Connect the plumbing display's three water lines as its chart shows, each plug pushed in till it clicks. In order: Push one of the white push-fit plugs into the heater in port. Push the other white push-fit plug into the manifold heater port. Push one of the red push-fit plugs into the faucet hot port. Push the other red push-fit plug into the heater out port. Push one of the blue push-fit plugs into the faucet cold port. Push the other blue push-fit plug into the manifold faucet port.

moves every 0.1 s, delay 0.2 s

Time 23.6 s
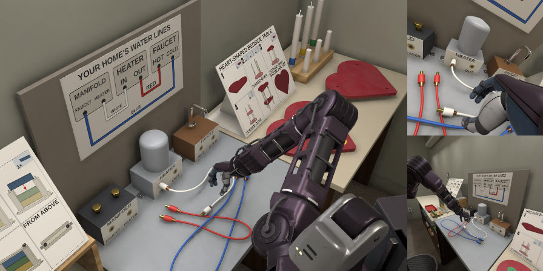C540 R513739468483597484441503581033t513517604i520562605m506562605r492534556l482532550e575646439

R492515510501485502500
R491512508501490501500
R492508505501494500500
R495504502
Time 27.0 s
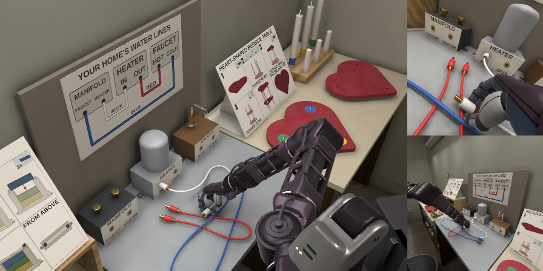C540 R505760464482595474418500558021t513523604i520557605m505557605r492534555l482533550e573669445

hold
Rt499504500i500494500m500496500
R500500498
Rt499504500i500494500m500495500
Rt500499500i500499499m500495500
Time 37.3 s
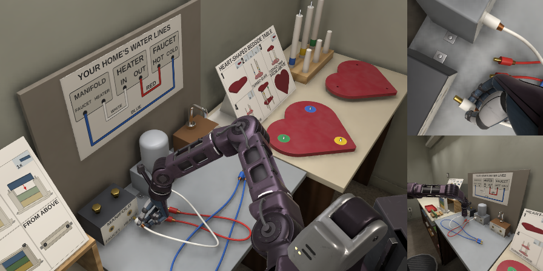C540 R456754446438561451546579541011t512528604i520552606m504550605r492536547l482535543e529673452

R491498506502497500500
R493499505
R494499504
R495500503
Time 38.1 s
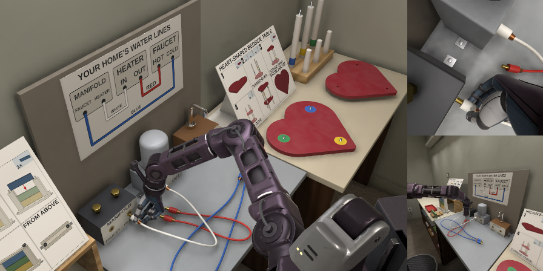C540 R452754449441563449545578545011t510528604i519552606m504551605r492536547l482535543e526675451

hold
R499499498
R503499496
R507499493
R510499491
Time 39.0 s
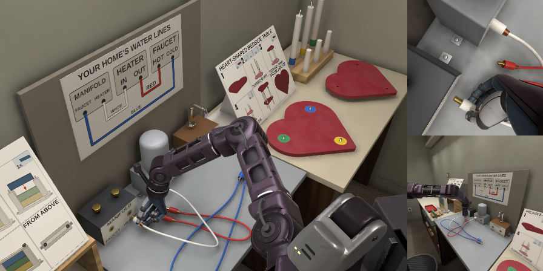C540 R455754447440563450544578545011t511528604i520552606m504551605r492536547l482535543e529673452

hold
hold
R497497502500504497500
R494495505501507495500
R492496506
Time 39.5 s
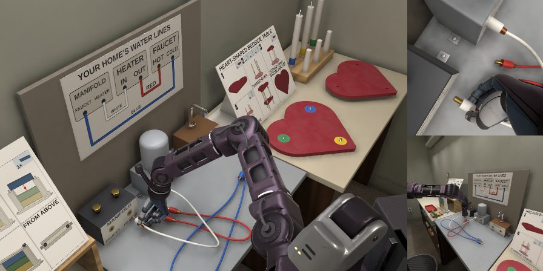C540 R456754446441563450544578545011t511528604i520552606m504551605r492536547l482535543e529673452

R492498505
R493499503500501500500
R494499503
R495499502
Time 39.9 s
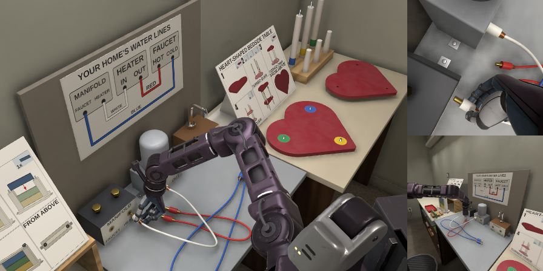C540 R453753449441566454550575542011t511528604i520552606m504551605r492536547l482535543e526675451

R497500502
R498499501
hold
R498499500
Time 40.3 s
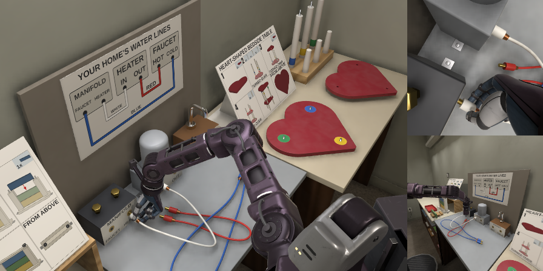C540 R452753450440566454551575542011t510528604i519551606m504551605r492536547l482535543e525675451

hold
hold
R497501500t507533483i497479491m500484492
R495501501t510543470i496472485m500478486
R493500502m501477486
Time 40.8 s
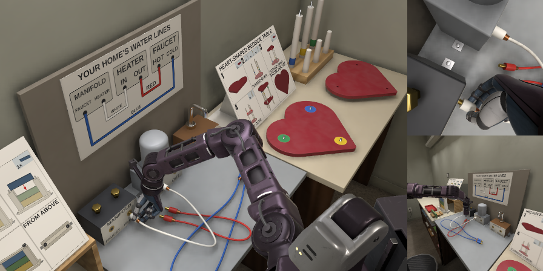C540 R451753450440566454551575542011t510528604i519551606m504551605r492536547l482535543e525675451

R491498503t512544469i496472485m502477486
R488497504m500476485
R486496504t513542470i495471484
R485495505t512542469i495472485
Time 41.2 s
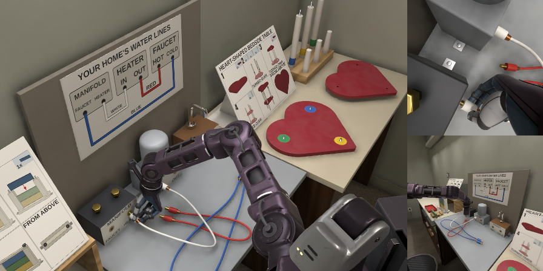C540 R451753450441566454551575542009t508530603i519551606m504552605r492536547l482535543e524677451

R484494505
R483493505
R483493505
hold
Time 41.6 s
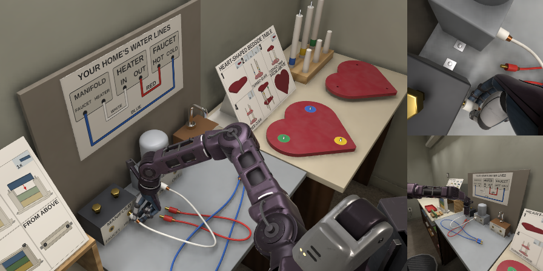C540 R450753450442567453553574541008t505533602i521552606m504555606r492536547l482535543e522678450

Rt515538472
hold
hold
R485494504
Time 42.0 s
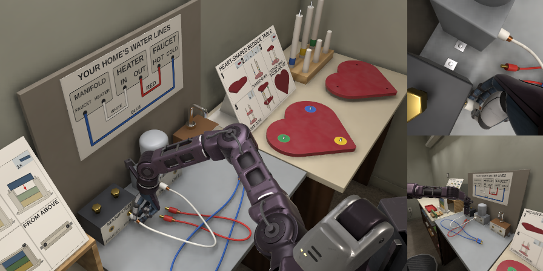C540 R450753450443568454554574541008t505535601i521554606m503556606r492536547l482535543e522678450

hold
R485494503
hold
R485494503
R485494502
R484495502
hold
R485496503
R486496504
hold
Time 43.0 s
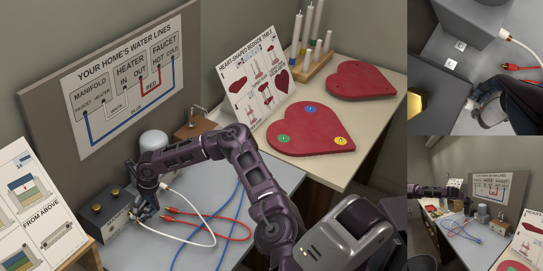C540 R450753450443568454554574541008t505535601i521554607m503556606r492536547l482535543e522678450

R485495503
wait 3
R486495502
R487494502
hold
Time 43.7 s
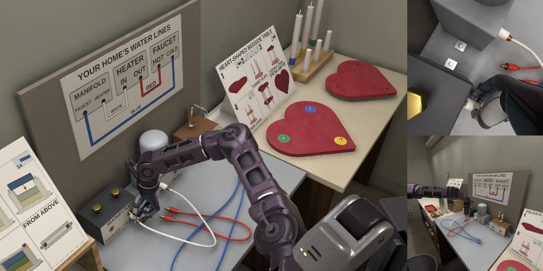C540 R450753450443568454554574541008t505535601i521554607m503556606r492536547l482535543e522678450

hold
R486494501
hold
R486496501
R487496502
R487496503
R487495503
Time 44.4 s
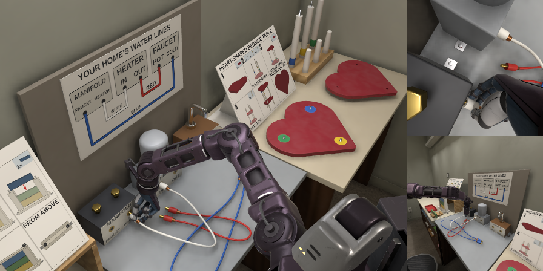C540 R450753450442567454553574541008t505535601i522554607m503556606r492536547l482535543e522677450

hold
R486495502
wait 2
R487495502
hold
R488495502
R488494502
hold
R487494501
R487495501
R487496501
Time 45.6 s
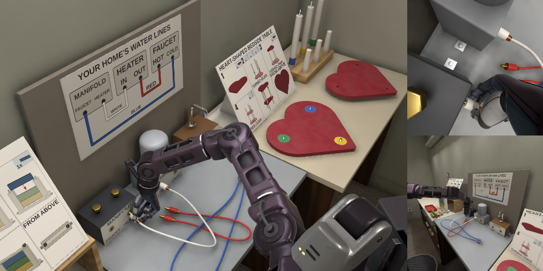C540 R450753450442567454553574541008t506535601i522554607m503556606r492536547l482535543e522677450

R487496502
R488496503
hold
R488495502
hold
R487495502
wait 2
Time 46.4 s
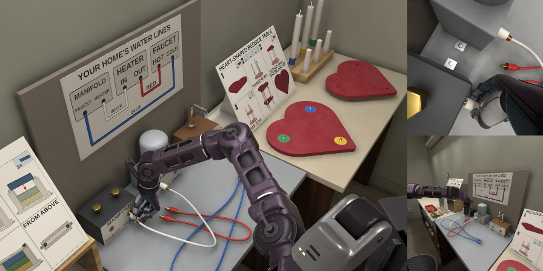C540 R450753450442567454553574541008t506535601i522554607m503556606r492536547l482535543e522677450

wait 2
R488495503
hold
R487494502
R487494501
R487495501
R487496502
hold
R488496503
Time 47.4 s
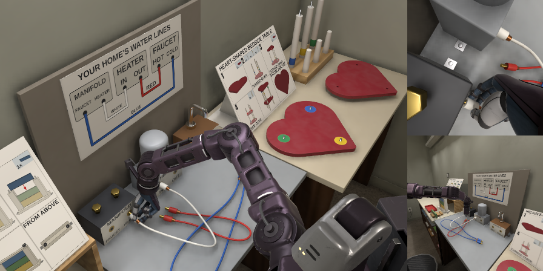C540 R450753450442567454553574541008t506535601i522554607m503556606r492536547l482535543e522677450

hold
hold
R487495502
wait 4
R488495503
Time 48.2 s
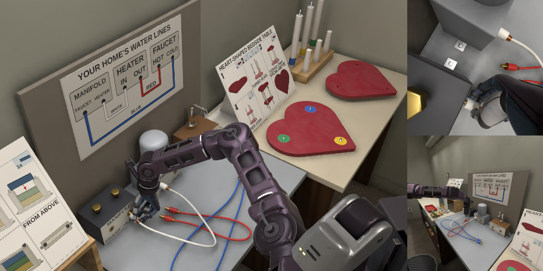C540 R450753450442567454553574541008t506535601i522554607m503556606r492536547l482535543e522677450

hold
R487494502
R487494501
R487495501
R487496502
R488497502
R488497503
R488496503
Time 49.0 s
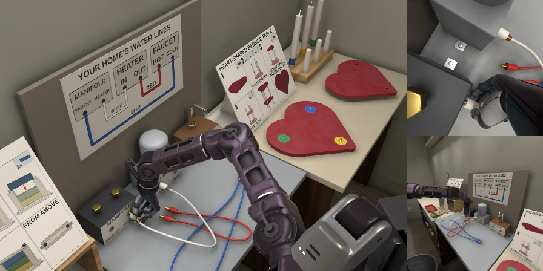C540 R450753450442567454553574541008t506535601i522554607m503556606r492536547l482535543e522677450

hold
R487495502
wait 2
R491496502500498502500
R494496502499496500500
R496496501497493497500
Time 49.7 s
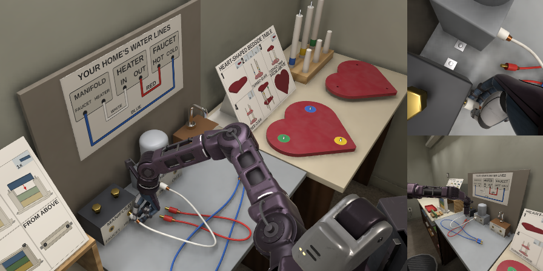C540 R450753450443567453553574541008t506535601i522554607m503556606r492536547l482535543e522677450

R497496501497493496500
R497496501498495498500
R497496500499497500500
hold
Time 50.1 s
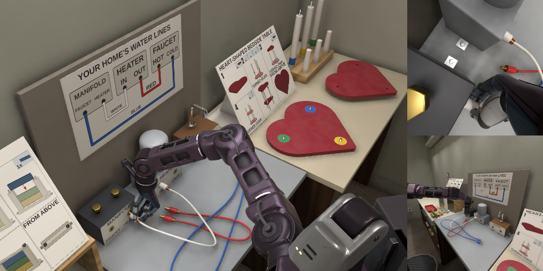C540 R450752450451569446555572542008t507535601i522554607m505556606r492536547l482535543e520678450

hold
hold
R496497501499499498500
R496497501497498495500
R496497501495497494500
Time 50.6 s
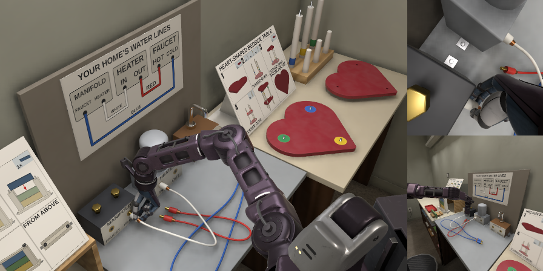C540 R450752450452568445554572542008t507535601i522554607m505556606r492536547l482535543e519679450

R497497501495497494500
R496498501496498496500
R495498501
R495498501
